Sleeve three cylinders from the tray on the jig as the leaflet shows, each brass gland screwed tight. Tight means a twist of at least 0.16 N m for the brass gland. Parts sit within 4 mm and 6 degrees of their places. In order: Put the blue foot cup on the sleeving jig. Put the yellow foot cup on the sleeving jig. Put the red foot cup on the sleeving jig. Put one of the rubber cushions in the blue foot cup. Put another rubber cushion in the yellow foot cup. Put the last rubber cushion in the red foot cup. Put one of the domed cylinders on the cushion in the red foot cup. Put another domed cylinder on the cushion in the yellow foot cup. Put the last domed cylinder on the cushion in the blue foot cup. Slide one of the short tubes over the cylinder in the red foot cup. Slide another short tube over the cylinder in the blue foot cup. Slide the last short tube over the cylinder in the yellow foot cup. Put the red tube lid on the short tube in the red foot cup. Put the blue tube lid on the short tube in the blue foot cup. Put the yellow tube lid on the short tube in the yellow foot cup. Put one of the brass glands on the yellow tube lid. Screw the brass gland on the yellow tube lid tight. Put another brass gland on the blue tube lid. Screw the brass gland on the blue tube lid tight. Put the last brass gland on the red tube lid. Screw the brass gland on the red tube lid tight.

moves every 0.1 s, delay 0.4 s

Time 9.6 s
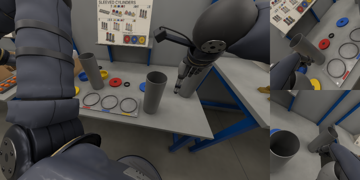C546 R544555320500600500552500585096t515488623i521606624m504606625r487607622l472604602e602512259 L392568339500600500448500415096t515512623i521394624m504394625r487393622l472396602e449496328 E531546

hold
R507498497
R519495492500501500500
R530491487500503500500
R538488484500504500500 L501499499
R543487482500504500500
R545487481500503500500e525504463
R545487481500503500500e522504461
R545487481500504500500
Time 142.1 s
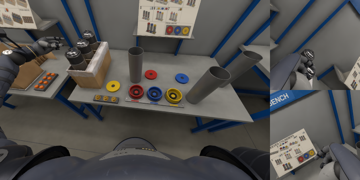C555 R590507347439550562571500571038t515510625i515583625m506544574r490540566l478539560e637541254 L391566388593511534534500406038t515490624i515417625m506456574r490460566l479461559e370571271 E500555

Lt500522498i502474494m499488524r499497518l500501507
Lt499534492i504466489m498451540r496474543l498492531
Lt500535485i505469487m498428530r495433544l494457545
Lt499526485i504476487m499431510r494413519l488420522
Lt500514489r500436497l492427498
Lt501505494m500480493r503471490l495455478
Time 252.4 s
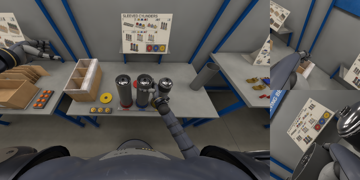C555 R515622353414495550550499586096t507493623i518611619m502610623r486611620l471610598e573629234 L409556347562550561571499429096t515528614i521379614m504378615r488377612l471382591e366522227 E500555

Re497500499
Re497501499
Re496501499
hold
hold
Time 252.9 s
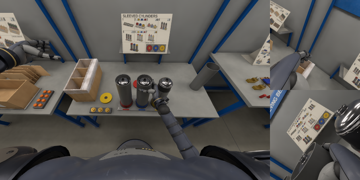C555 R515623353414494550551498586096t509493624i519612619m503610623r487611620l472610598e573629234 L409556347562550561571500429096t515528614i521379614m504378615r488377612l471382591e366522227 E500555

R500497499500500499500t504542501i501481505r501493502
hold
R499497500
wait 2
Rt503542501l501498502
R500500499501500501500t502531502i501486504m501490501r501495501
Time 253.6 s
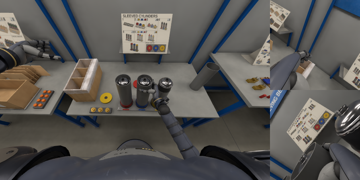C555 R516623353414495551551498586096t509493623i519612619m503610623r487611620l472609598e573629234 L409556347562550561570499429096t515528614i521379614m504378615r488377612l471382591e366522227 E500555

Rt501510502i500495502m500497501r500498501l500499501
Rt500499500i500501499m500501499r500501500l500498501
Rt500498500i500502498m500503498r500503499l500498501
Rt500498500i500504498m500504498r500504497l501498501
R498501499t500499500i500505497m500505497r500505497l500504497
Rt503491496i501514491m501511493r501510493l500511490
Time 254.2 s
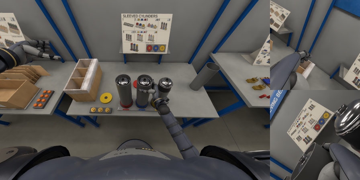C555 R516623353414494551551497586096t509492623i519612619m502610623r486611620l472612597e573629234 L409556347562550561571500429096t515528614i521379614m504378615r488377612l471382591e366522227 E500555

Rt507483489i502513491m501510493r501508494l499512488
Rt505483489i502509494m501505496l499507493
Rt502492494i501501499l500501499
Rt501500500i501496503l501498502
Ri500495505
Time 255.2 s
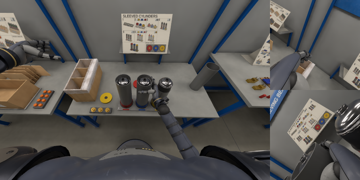C555 R515623353414494550551497586096t515471613i521623613m504622615r487623611l471619590e573629234 L409556347562550561570500429096t515528614i521379614m504378615r488377612l471382591e366522227 E500555

R508468495
R506460496
R503453498
R503450501500500500500
R511457507
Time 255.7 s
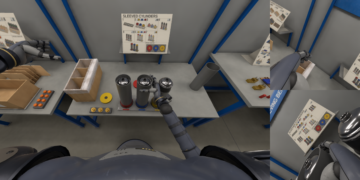C555 R517616352414494550550500587096t515472614i521621614m504622615r487623611l471618591e576628234 L409556347562550561570500429096t515528614i521379614m504378615r488377612l471382591e366522227 E500555

R522467514500500499500e527491526
R534479520
R542487525
R545494527499502500500
R544498526499504499500
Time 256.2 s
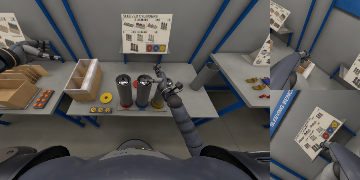C555 R524591355414495550550500587096t515472614i521621614m504622615r487623611l471618591e584626243 L409556347562550561571499429096t515528614i521379614m504378615r488377612l471382591e366522227 E500555

R543502525500505499500
R544505525500507499500
R544508525499508499500
R543510525499508500500
R543512525500507500500
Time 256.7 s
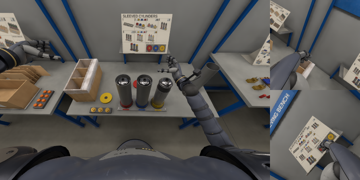C555 R545588367415496553553500585096t515472614i521621614m504622615r487623611l471618591e600617251 L409556347562550561570500429096t515528614i521379614m504378615r488377612l471382591e366522227 E500555

R542513525500506499500
R541516526499504499500
R540518526
R539518525499500499500
R537518523499499499500
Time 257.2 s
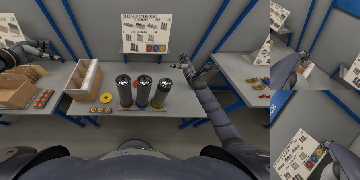C555 R572594383424497564564500576096t515472614i521621614m504622615r487623611l471618591e609609257 L409556347562550561570500429096t515528614i521379614m504378615r488377612l471382591e366522227 E500555

R532516519499499499500e512470524
R524512515499499499500e504481519
R512507508
R504502502
hold
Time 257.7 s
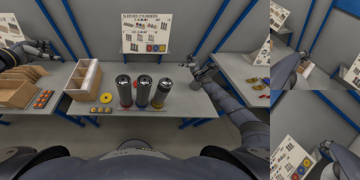C555 R592603396423499564564500577096t515472614i521621614m504622615r487623611l471618591e620591270 L409556347562550561571500429096t515528614i521379614m504378615r488377612l471382591e366522227 E500555

hold
hold
hold
R499501502
R499501502
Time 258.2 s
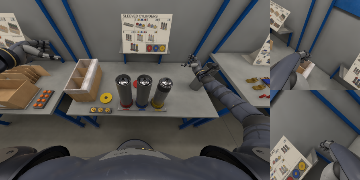C555 R596605399423500564564500577096t515472614i521621614m504622615r487623611l471618591e620589273 L409556347562550561570500429096t515528614i521379614m504378615r488377612l471382591e366522227 E500555

hold
hold
B501500498
B504500489
B510500475
R502502501 L502501502 B516499460
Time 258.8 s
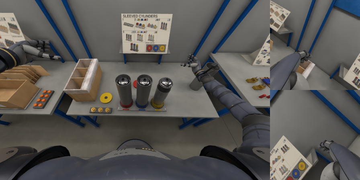C555 R596606399423500564564500577096t515472614i521621614m504622615r487623611l471618591e620589273 L409556347562550561570500429096t515528614i521379614m504378615r488377612l471382591e366522227 E500555

R503503502 L503501504 B520499449
B524499441
B526499436
R501499499 L501499500 B527499433
B526499435
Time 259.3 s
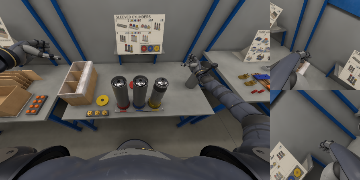C555 R596605399423500564564500577096t515472614i521621614m504622615r487623611l471618591e622589272 L409556348562549561570500429096t515528614i521379614m504378615r488377612l471382591e367523232 E500555

B523499440
B519499449
B515499461
R499498498 L499499497 B509500476
R498498499 L498500497 B505500491
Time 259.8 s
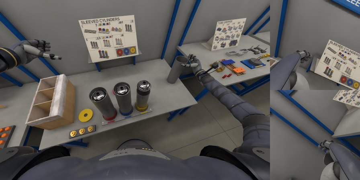C555 R596606399423500564564500577096t515472614i521621614m504622615r487623611l471618591e621589271 L409556348562550561570499429096t515528614i521379614m504378615r488377612l471382591e366523231 E500555

R496498499 L497499496 B511500502
B525500510
B539500517
B545501521
B543501521
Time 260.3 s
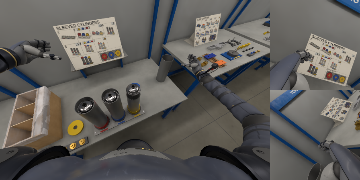C555 R596605399423500564564500577096t515472614i521621614m504622615r487623611l471618591e619589275 L409556348562550561571500429096t515528614i521379614m504378615r488377612l471382591e366522228 E500555

B533500515
B518500507
L500496490
hold
hold
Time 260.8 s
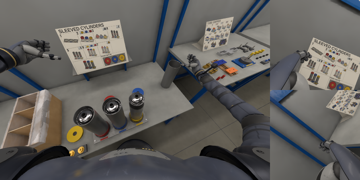C555 R595607398423500564564501577096t515472614i521621614m504622615r487623611l471618591e619589272 L409556347562550561571499429096t515528614i521379614m504378615r488377612l471382591e366522226 E500555

hold
hold
hold
hold
hold
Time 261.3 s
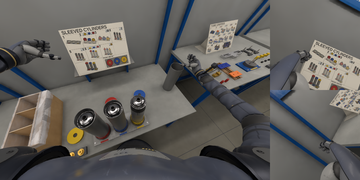C555 R595605399423500564564500577096t515472614i521621614m504622615r487623611l471618591e620589274 L409555348562550561571500429096t515528614i521379614m504378615r488377612l471382591e366522229 E500555

hold
R498505500t500498499i500501499l500501499
R496510498t500501501i500499501m500499501
R496513498t500499500i500501500m501500500
R498515499t500503501i500498501m500499500
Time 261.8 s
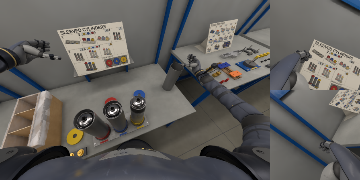C555 R595605399423500564564500577096t515472614i521621614m504622615r487623611l471618591e620589274 L409556348562550561570500429096t515528614i521379614m504378615r488377612l471382591e366522228 E500555

R499521500t500499499i500501499m500501499
R499527501
R496532503i500501500
R495533505
R494530506
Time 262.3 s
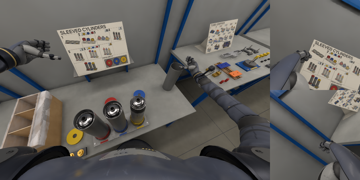C555 R594612398423500564564500577096t515474615i521621614m504622615r487623611l471619590e617593274 L409556347562550561570500429096t515528614i521379614m504378615r488377612l471382591e366522227 E500555

R492526506
R491521506
R492518506
R493515506
R493512506
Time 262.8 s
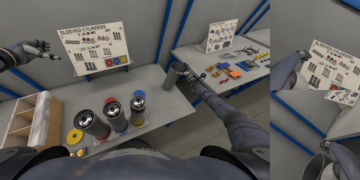C555 R592628400423500564564500577096t514472613i521622614m504623615r487623611l471619590e609598279 L409556347562550561571500429096t515528614i521379614m504378615r488377612l471382591e366522227 E500555

R496507503
R499502501
hold
hold
hold
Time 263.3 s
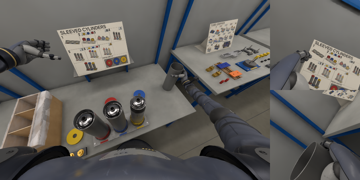C555 R587638404423500564564500577096t514472613i521622614m504623615r487623611l471619590e599601287 L409556347562550561571500429096t515528614i521379614m504378615r488377612l471382591e366522227 E500555

hold
hold
R501500500
hold
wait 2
Rt501505503i500494504m500495504r500495504l501496504
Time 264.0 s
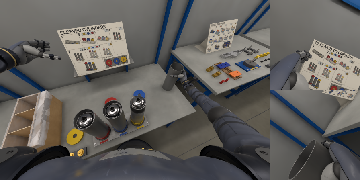C555 R587638404423500564564500577096t514472613i521622614m504623615r487623611l471619590e599601287 L409556347562550561570500429096t515528614i521379614m504378615r488377612l471382591e366522227 E500555

hold
Rm500495504r500495504l500496504
Ri500495503m500495503r500494504l499500500
Rt500496498i500496503m500495503r500494503l500501499
Ri500501499m500495503r500494503
Ri500501499m500495503r500495503
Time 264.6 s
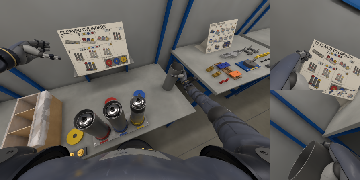C555 R588638404423500564564500577096t515476616i521616618m504618619r487618615l472616593e598601287 L409556347562550561570500429096t515528614i521379614m504378615r488377612l471382591e366522227 E500555

Rm500495503r500496503
Rm500495503r500498501
Rm500495502r500500499
Rt500506503i500497501m500498500r500497501l500499501
Rt501520508i500489504m500494500r500497501
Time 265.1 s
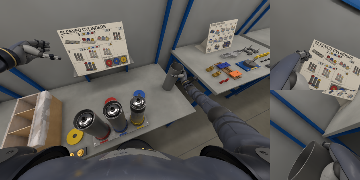C555 R588638404423500564564500577096t515472614i521616618m504610623r487611620l472616593e599601287 L409556347562550561570500429096t515528614i521379614m504378615r488377612l471382591e366522227 E500555

Rt502534511i500482506m500489501r500495501l500498501
Rt502536508i500481505m500487501r500494502l500498501
Rt502529504i499479505m500483502r500493502l500498501
Rt503528503m500482502l500499501
Rt502528503i499479506m500481502r500492502l500497503
hold
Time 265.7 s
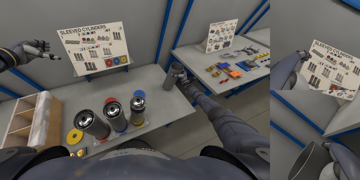C555 R588638404423500564564500577096t515487621i521610620m504607624r488609620l472615595e598601287 L409556347562550561570500429096t515528614i521379614m504378615r488377612l471382591e366522227 E500555

Rt503528503m500483501r500489503
hold
Rl500498501
hold
hold
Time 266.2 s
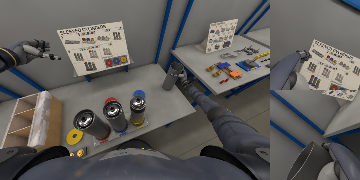C555 R588638404423500564564499577096t514490622i521608621m504605625r488607621l472611597e598601287 L409556347562550561570500429096t515528614i521379614m504378615r488377612l471382591e366522227 E500555

Rl499498502
R498498499
R498497499
R497496500m500483501l501494504
R498493500
R498491500
R498487501
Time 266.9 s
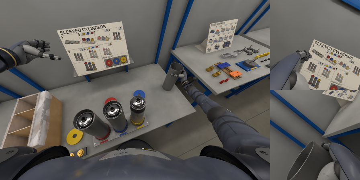C555 R588638403423500564564499577096t515489622i521608621m504606625r487606621l471610599e598601287 L409556347562550561570500429096t515528614i521379614m504378615r488377612l471382591e366522227 E500555

R499484501
R500479500t502534502i501480505m501486501r501493502
R500476499
R499475499
R500478498m502485501r502494502
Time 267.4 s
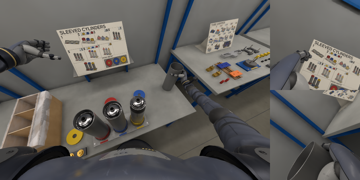C555 R587637403423500564564500577096t516489623i519609621m502606625r486607621l470609599e600601284 L409556347562550561570499429096t515528614i521379614m504378615r488377612l471382591e366522226 E500555

R500484499
hold
hold
R498494498
R498493498
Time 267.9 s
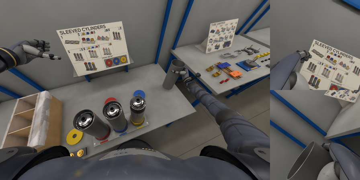C555 R588629403423500564564501577096t516490623i519610621m502607626r486608621l470609599e605599281 L409556347562550561570499429096t515528614i521379614m504378615r488377612l471382591e366522226 E500555

R499488498
R499482498500499499500
R499474498501497499500
R498468497501496499500
R493461496500496499500
